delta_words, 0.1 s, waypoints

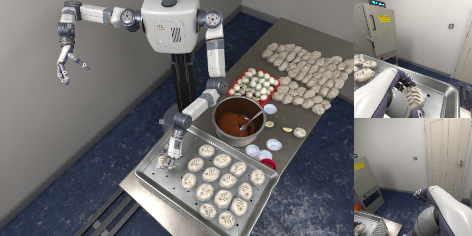R -545 804 814, 53 67 -52, -60 -14 -79, 96, tips 15 -12 123, 21 106 124, 4 106 125, -13 107 122, -28 104 102. L -186 1126 508, -60 76 -25, -18 17 97, 53, tips 15 -13 124, 21 -80 126, 4 -81 126, -12 -76 122, -28 -77 109. Base. Camera 1330, -9 83 56, 99 10 0

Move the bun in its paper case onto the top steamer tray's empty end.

R right 1 up 1 near 1 L left 4 down 29 tipaway 0 close 3t500497499i500499500m500500500r499500500l500499500 B500500500
